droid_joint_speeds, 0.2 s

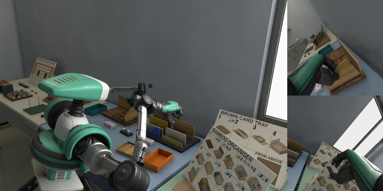R joints -37 95 94 135 69 -74 53, 498 -262 1097, 49 0 -87, 87 0 49, 20, tips 15 30 125, 24 64 126, 6 65 125, -10 40 66, -22 39 59. L joints 114 42 -97 67 54 -110 123, 650 422 896, 13 16 -98, 25 -96 -12, 1, tips 14 -38 124, 23 -54 125, 6 -55 125, -10 -43 56, -22 -42 51. Torso joints 130. Base. Camera -199 -1136 1605, 48 81 -33, 86 -51 1

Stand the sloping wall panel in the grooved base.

[0.00, 0.00, 0.00, 0.00, 0.00, 0.00, 0.00, 0.80, 0.000, 0.000, 0.000, 0.000, 0.000, 0.000, 0.000, 0.000, 0.000, 0.000, 0.000, 0.000, 0.000, 0.000, 0.000, -0.02, -0.07, -0.01, -0.11, -0.02, 0.02, -0.02, 1.00, 0.000, 0.000, 0.000, 0.000, 0.000, 0.000, 0.000, 0.000, 0.000, 0.000, 0.000, 0.000, 0.000, 0.000, 0.000, 0.000, 0.000, 0.000, 0.00]
